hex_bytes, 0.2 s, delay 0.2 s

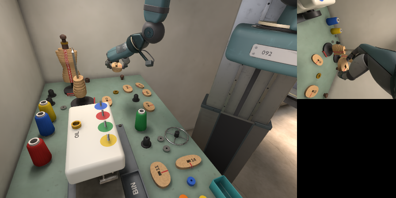R -121 248 625, -17 77 61, -97 -3 -24, 26, tips 15 17 124, 15 73 125, 7 44 65. Base. Camera 478, 4 54 84, 100 -7 0

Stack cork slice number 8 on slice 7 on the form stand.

688A727867E08487C9E19800800800800800800800800800800800800
